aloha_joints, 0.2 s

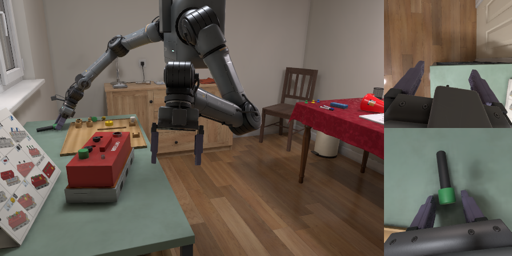R joints 71 52 -120 58 -11 8 -82, 621 -494 20, 54 11 -84, 21 -98 0, 52. L joints -25 18 41 134 46 -108 9, 221 595 227, 16 41 -90, 98 -19 9, 94. Torso joints 576. Base. Camera 380 1214 511, -29 -91 -31, -95 30 1
[-0.445, 0.310, 0.714, 2.342, 0.808, -1.880, 0.157, 1.00, 1.239, 0.903, -2.092, 1.009, -0.198, 0.144, -1.433, 0.56, 0.576, 0.000, 0.000, 0.000]

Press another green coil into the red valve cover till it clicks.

[-0.445, 0.310, 0.714, 2.342, 0.808, -1.880, 0.157, 1.00, 1.241, 0.905, -2.092, 1.012, -0.200, 0.144, -1.433, 0.13, 0.576, 0.000, 0.000, 0.000]
